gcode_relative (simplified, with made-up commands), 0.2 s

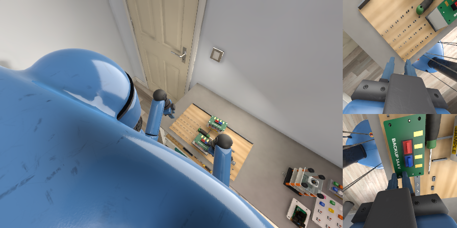R 361 -50 96, 0 0 -100, 100 2 0, 16. L 377 293 155, 20 -26 -95, -78 -62 0, 30. Base. Camera 79 43 874, 36 32 -88, 66 -75 0

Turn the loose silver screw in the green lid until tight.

T1 G91 G1 X0.4 Y0.3 Z-0.4 A0.0 B0.0 C25.4 S15.5
